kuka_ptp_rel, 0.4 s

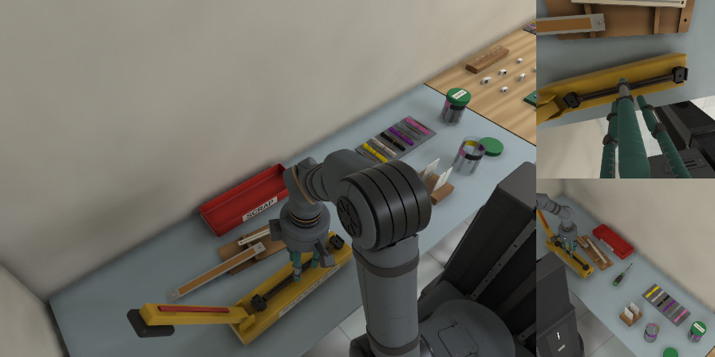R joints 19 85 16 123 -12 48 -58, 139 -336 100, 0 0 -100, -85 -52 0, 46. Torso joints 703. Base. Camera 452 -4 924, -38 -54 -75, -80 60 -4

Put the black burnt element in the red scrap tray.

PTP_REL {A1 -0.66, A2 0.68, A3 3.11, A4 1.22, A5 1.46, A6 -5.13, A7 0.90}
GRIP(43.3)
